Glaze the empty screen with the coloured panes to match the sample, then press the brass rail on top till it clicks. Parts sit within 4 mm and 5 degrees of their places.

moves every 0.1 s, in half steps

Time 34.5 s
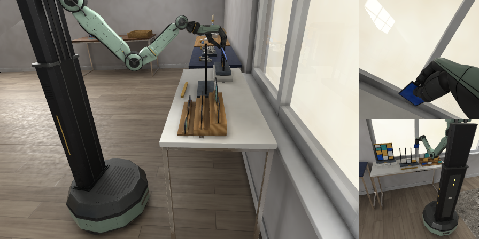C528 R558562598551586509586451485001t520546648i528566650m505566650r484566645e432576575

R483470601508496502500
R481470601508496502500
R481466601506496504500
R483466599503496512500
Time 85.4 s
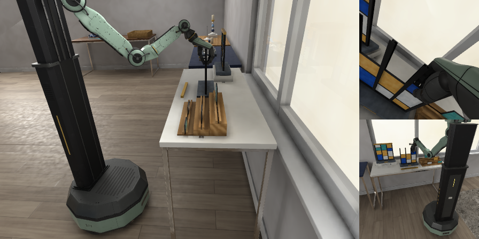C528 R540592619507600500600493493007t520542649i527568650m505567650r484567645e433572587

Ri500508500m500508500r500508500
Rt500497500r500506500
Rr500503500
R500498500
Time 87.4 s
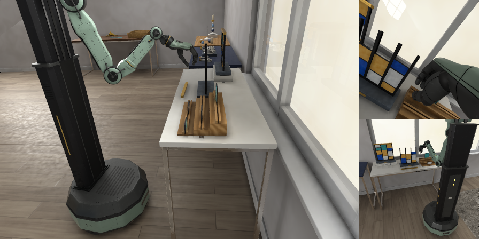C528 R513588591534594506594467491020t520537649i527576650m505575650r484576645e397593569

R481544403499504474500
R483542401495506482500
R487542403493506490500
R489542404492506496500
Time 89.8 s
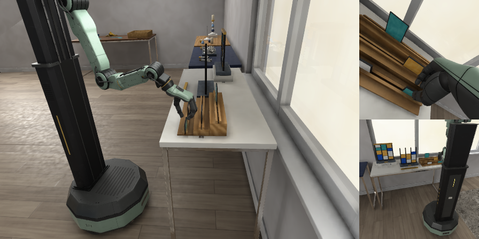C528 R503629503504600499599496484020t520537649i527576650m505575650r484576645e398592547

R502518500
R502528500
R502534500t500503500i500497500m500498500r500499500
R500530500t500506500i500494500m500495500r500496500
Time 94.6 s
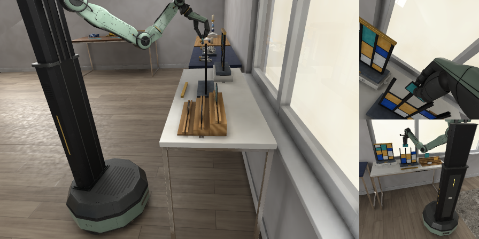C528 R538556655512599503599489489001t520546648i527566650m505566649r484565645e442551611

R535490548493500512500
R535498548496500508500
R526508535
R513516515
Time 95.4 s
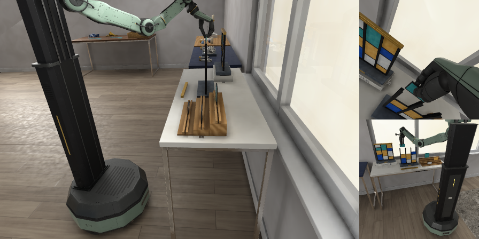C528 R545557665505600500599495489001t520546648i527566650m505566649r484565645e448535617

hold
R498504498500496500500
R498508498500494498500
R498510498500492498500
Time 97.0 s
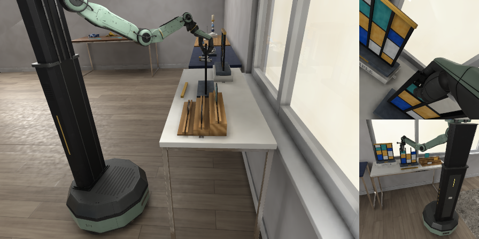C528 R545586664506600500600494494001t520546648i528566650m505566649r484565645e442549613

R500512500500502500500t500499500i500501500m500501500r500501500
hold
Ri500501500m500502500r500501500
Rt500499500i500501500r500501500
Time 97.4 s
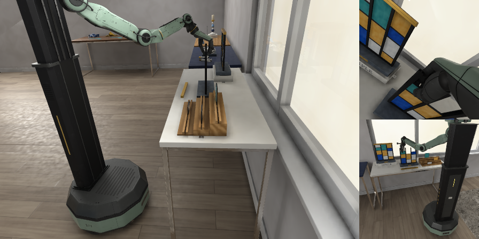C528 R545587664506600500600494493005t520544649i528568650m505568650r484566646e442549613

Rt500497500i500503500m500503500r500503500
Rt500493500i500507500m500506500r500509500
Ri500507500m500507500r500509500
hold
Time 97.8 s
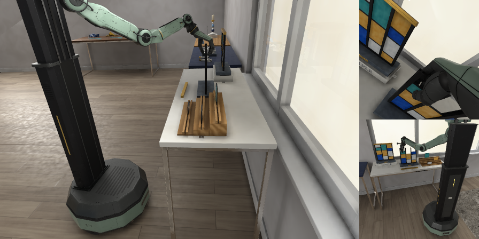C528 R545588664506600500600494493017t520538649i528574650m505574649r484574645e442549613

hold
R500486500
R498470500
R486450501
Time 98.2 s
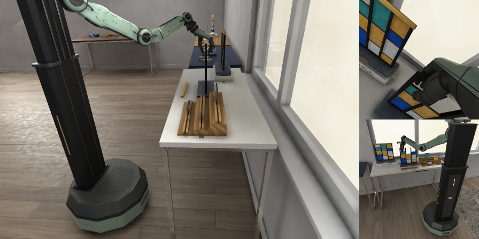C528 R544583664506600500600494493020t520537649i528575650m505576650r484576645e442548613

R470440502
R448450503
R430466504
R424480502
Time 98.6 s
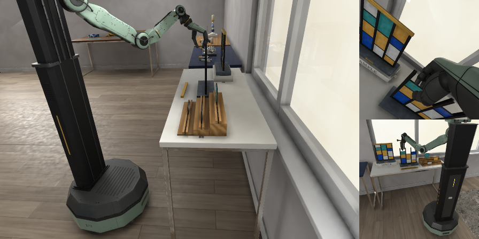C528 R532573665507600500600493493020t520537649i528575650m505576650r484576645e438553614

R431488492500500500500
R450502465502500498500
R472514433506500492500
R485522413509500485500
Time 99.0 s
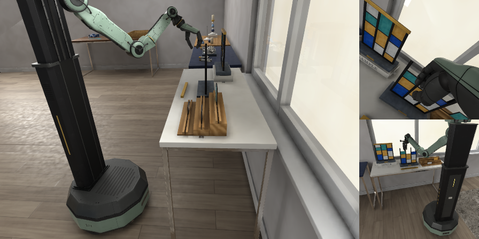C528 R523574656512599504599488493020t520537649i528575650m505576650r484576645e430565608

R489526406513500479500
R489528406515500473500
R489528406514500469500
R489528402512502469500
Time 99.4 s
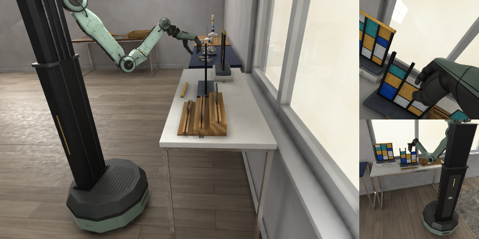C528 R522579636532594514595469491020t520537649i528575650m505576650r484576645e416582591

R491530396510504469500
R494532392505504476500
R496534392499504484500
R498532394496504492500
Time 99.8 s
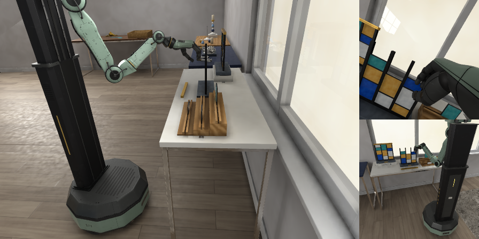C528 R521586613547587516588455488020t520537649i528575650m505576650r484576645e400592575

R501532396492506496500
R501530396492506498500
R501530396492506498500
R501530396492506498500
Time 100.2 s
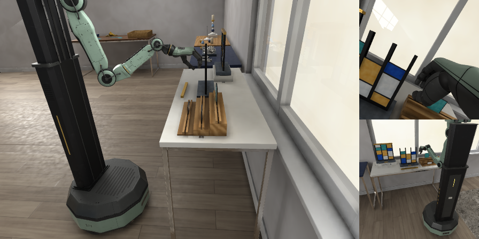C528 R522592589549587509587453487020t520537649i528575650m505576650r484576645e392595568

R501530396490506501500
R505528398490506501500
R509526399492506498500
R507524402492506502500
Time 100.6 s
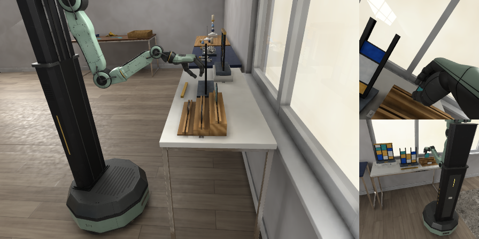C528 R523598566549587502587452487020t520537649i528575650m505576650r484576645e388595563

R505526398490506507500
R507526396493506514500
R507526398495506526500
R507524402496504534500
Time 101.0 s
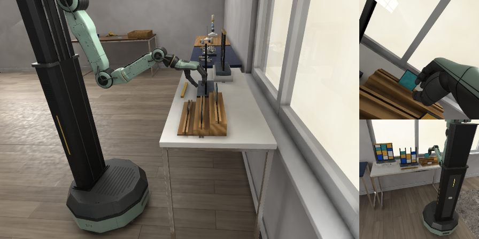C528 R523605544535593496592464485020t520537649i528575650m505576650r484576645e394594559

R509524405498502536500
R509528407502502536500
R507530406504502534500
R503530414503502528500
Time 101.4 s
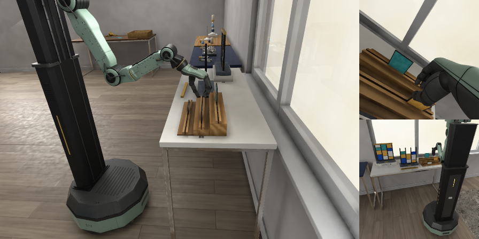C528 R524611523510599498598490484020t520537649i528575650m505576650r484576645e410589551

R502530430503502518500
R501528452502500508500
R501520474500500502500
R499512490
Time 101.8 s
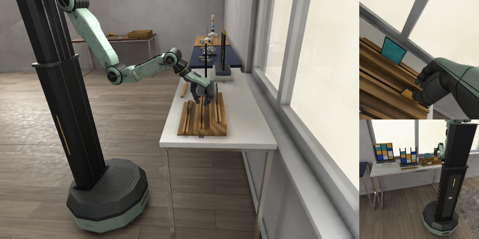C528 R524617514504600500599496484020t520537649i528575650m505576650r484576645e415585545

R500506498
hold
R500500500
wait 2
R500508500
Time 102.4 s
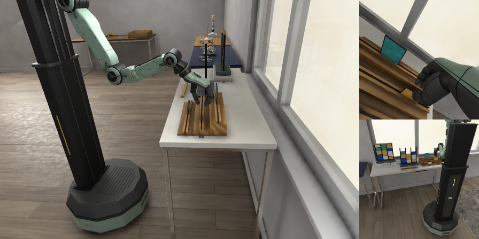C528 R524617514504600499599496484020t520537649i528575650m505576650r484576645e415585545

R502518498
R502530498
R502536498t500502500i500497500m500499500r500498500
R500532500t500505500i500494500m500496500r500495500
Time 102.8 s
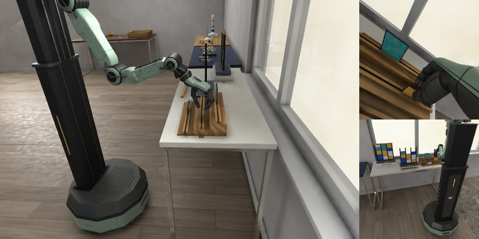C528 R525623513504600499599496484019t520537649i528575650m505576650r484576645e414586545

R500518500500500500500i500494500m500496500
R500508500t500504500i500494500m500495500r500495500
Rt500504500i500494500m500495500r500495500
Rt500504500i500494499m500495500r500495500
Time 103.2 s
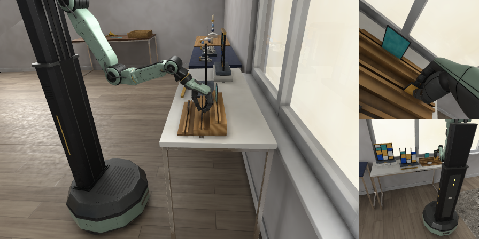C528 R525626513504600499599496484006t520543649i528567651m505570650r484569646e414586545

Rt500504500i499495499m500495500r500495500
Rt500499500i499499500m500495500r500500499
Rt500502499i500499500m500498500r500499499
Rt500510497i500496498
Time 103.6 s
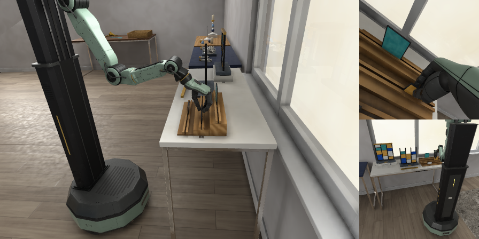C528 R525626513504600499599496484004t520542649i527565650m505565650r484567645e414586545

Rt501517495i500492497m501498498
R500498500t502520493i499490496m501496497r500498499
R500486500
R500470500i499489496m500495498r500497499
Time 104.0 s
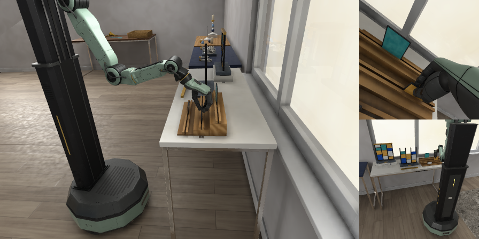C528 R525625513504600499599496484001t520545648i527564650m505566650r484567645e414586545

R500448504t502518494
R501430512498500496500
R504418532495500488500
R505416554495500480500
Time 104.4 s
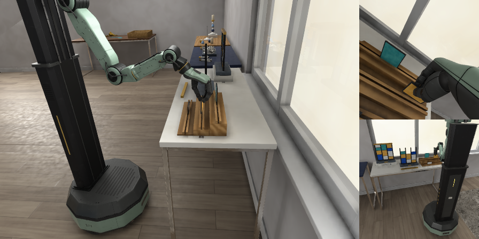C528 R525611516508600498598491484001t520545649i527565650m505565650r484566645e414586546

R505422566495500472500
R506428568494500466500
R506434568494498464500
R508436570496496464500
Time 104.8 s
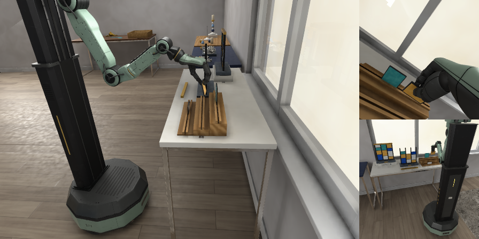C528 R527594531532595493593467485001t520545649i527565650m505565650r484565645e407590554

R510436574500496468500
R514432577503496474500
R520430577503496484500
R524430577506496494500
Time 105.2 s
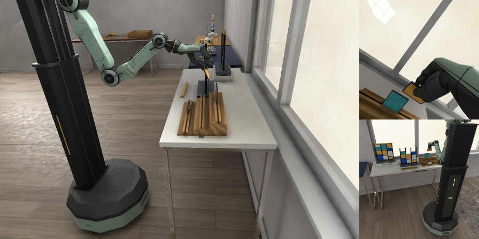C528 R530581546549587495586451487001t520545649i527565650m505565650r484565645e405591559

R528428575506496498500
R530432575506496500500
R526440583508496500500
R521448591508496502500
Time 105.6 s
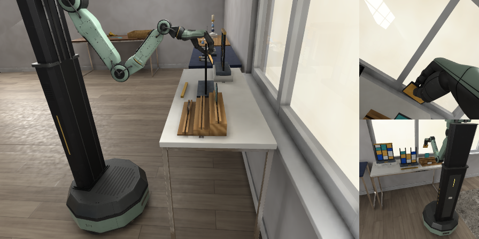C528 R537564565551586501586450487001t520545649i527565650m505565650r484565645e417586563

R515456595507496510500
R513460597505496520500
R511462598502496530500
R509466594500496534500
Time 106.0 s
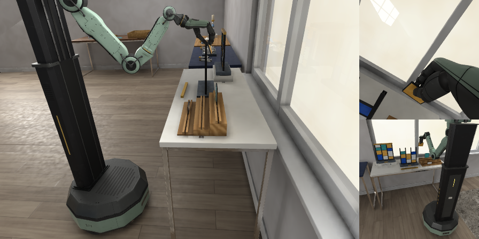C528 R540556584541591505591460487001t520545649i527565650m505565650r484565645e431577573

R509468592498498536500
R507472592496500536500
R505476592494500532500
R505482590493498524500
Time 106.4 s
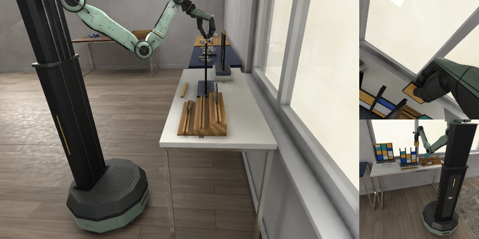C528 R540550607512599502599488489001t520545649i527565650m505565650r484565645e447560587

R504492574497498514500
R501504552498500508500
R499514524
R500516506
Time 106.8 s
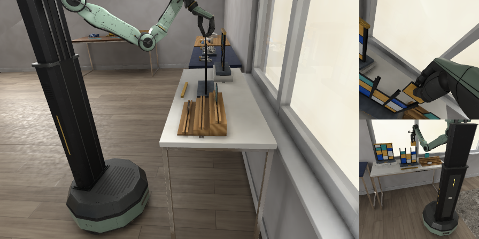C528 R540550619504600499599496490001t520545649i527565650m505565650r484565645e449553594

R500512500
Ri500487495
hold
Rt501517495i499487495
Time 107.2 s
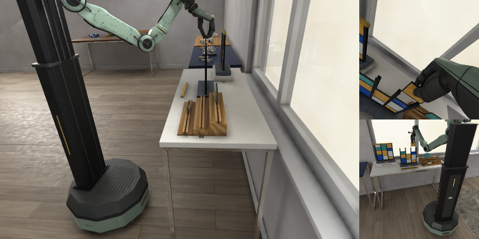C528 R540552619504600500599496490001t520545649i528565650m505565650r484565645e448554594

hold
hold
hold
hold
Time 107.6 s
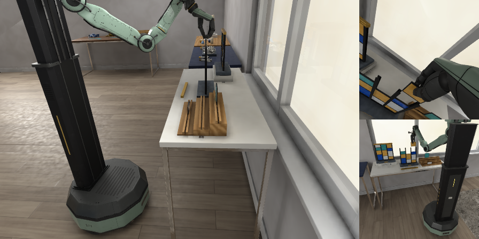C528 R540552619504600500599496490001t520545649i527565650m505565650r484565645e448554594

R498506500500498498500
R498512498500498496500
R498516498500498496500
R500518498502498496500
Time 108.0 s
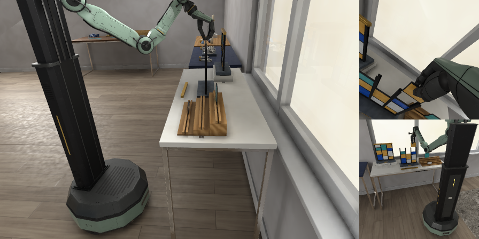C528 R540555619507600500599493491001t520545649i527565650m505565650r484565645e447557593

R500520498
R500524498
R500534500
R498548500
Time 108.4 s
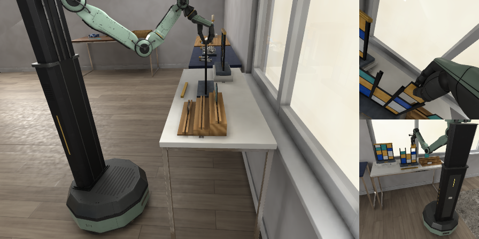C528 R540562619507600501599493491001t520545649i527565650m505565650r484565645e444561592

R500556500
R500556500
R500544498
R500530498t500513495i500490496m500497498
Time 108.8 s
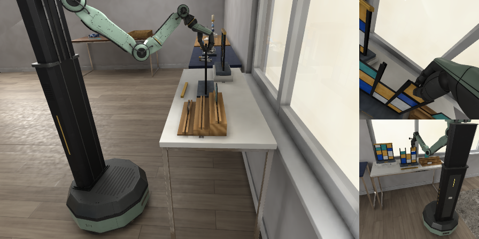C528 R540573619507600501599493491001t520545649i527565650m505565650r484565645e440566590

R500518500t500504499i500497499m500499500r500499500
R500510500t500499500i500501500m500501500r500501500
R500504500
Ri500501500m500501500r500501500
Rt500499500m500501500r500502500
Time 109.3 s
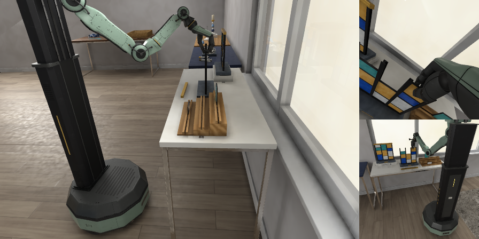C528 R540575619508600501599492491004t520543649i527567651m505567650r484566645e439567590

Rt500497500i500503500m500503500r500504500
Rt500494500i499508500m500506500r500507500
Rt500493499i500509499m500508500r500508500
Rt500496499
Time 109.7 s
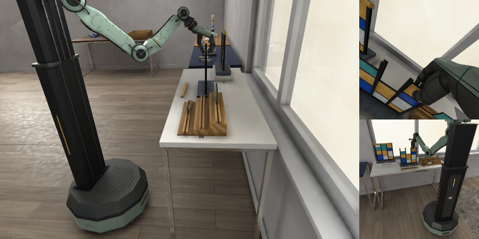C528 R540575619508600501599493491018t520537649i527575650m505574650r484575645e439567590

hold
R500498500
R500488500
R498474500
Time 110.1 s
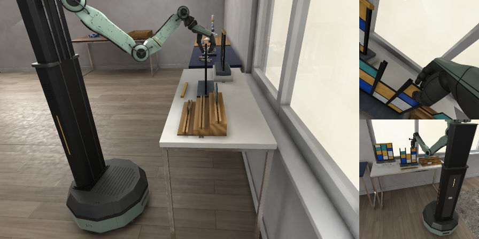C528 R540573619508600501599493491021t520536648i527576650m505576650r484576645e439567590

R500456500i500499500
R500446496
R501454482500500498500
R504470462502500494500
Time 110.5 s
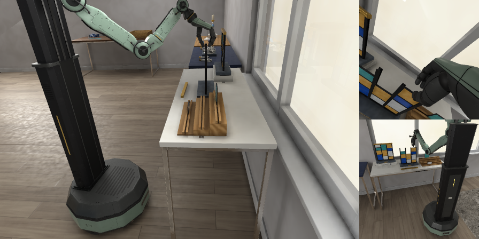C528 R540563616509600501599491491020t520536648i527575650m505576650r484576645e442563590

R505482434503500486500
R503492412507500476500
R503502404506502470500
R501508408506502466500
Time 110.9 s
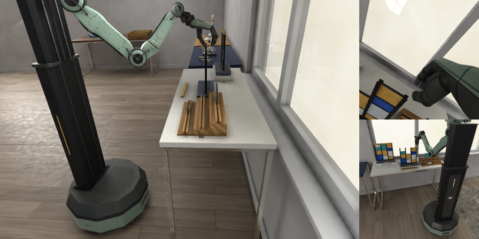C528 R542562598528596505596473490020t520536648i527575650m505576650r484576645e437571580

R501520410504504466500
R503532408500504470500
R505546410497504480500
R505558414496506494500
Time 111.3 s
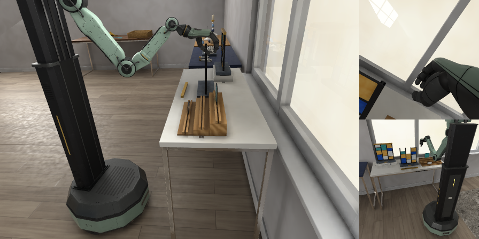C528 R544568580544589504589456488020t520536648i527575650m505576650r484576645e423583569

R510564421497506512500
R514564427495506526500
R515560437496504532500
R515556443498504534500
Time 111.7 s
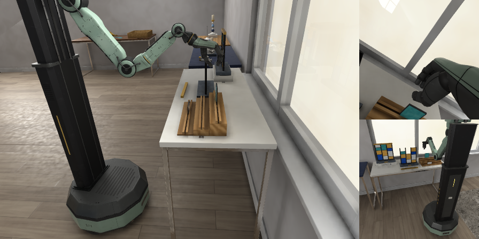C528 R546582564530595500594470485020t520536648i527575650m505576650r484576645e426581563

R515556445498502534500
R513558445498502532500
R512558455499502524500
R508550468501502514500
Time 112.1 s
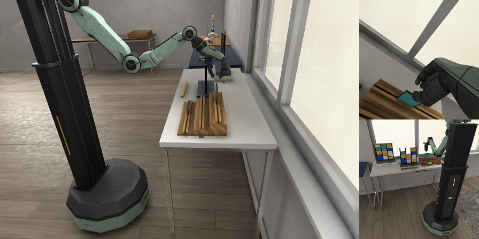C528 R548597552505600499599495484020t520536648i527575650m505576650r484576645e435575558

R503536482500500506500
R502522494500500502500
R500512498
R500504500
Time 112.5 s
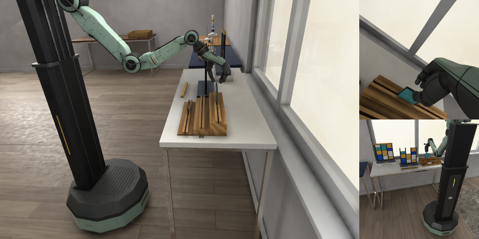C528 R548601550503600500599497484020t520536648i527575650m505576650r484576645e435574557

hold
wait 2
R500508498
R502518498
R502530498
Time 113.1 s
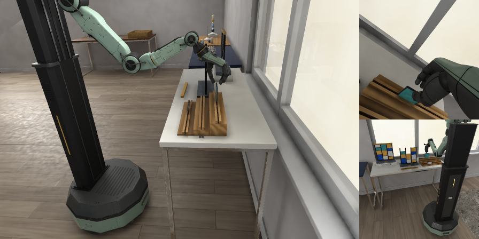C528 R548602550504600500599496484020t520536648i527575650m505576650r484576645e435575557

R502536498t500501500m500498500r500499500
R500530498t500504500i500496500m500495500r500496500
R500518500m500495500
R500508500t499504500i500496500m500495500r500496500
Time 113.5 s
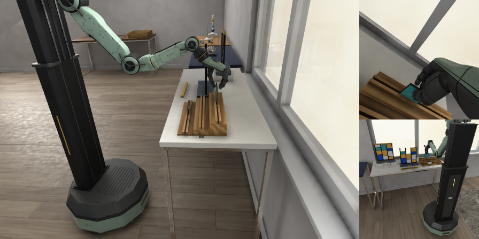C528 R549609550504600500599496484015t520538648i527573650m505572650r484574645e433576557

Rt499503500i500496500m500495500r500496500
R500500500t500503500i500496500m500495500r500496500
Rt500503500i500496500m500494500r500496500
Rt500504500i500496500m500495500r500496500
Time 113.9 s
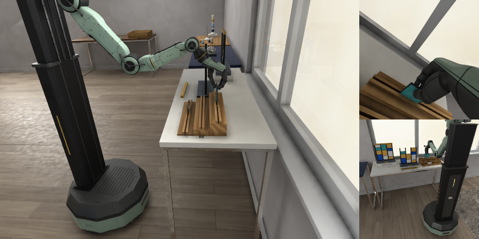C528 R549609550504600500599496484006t519542648i527568650m505566650r484569645e433576557

Rt500499500i500495500m500500499r500496500
Ri500495500r500496500
Rt501508498i500498499m501496499r500499500
R500498500t502515495i499496497m501494498r500498499
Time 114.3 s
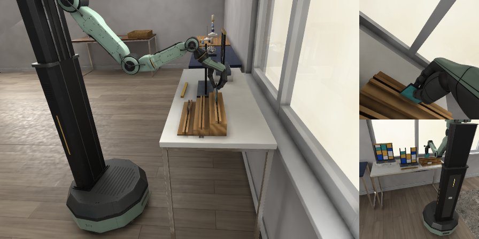C528 R549609550504600500599496484004t519541649i527563650m505565650r484565646e433576557

R500488500t502520494i499493496m501493498r501497499
R500474500m500493497
R500448502
R501428510500500496500t502517494r500496498
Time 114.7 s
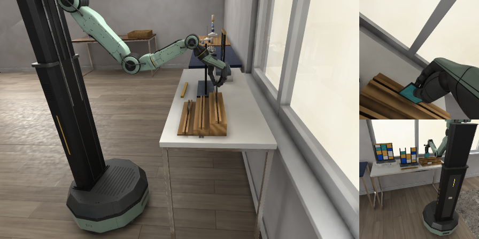C528 R549604550504600500599496484001t520544648i527564649m505564650r484564645e435575557

R499416528499500488500i500491497r500498499
R501416548499500478500t501516494
R501424560500500470500
R499434564500498466500
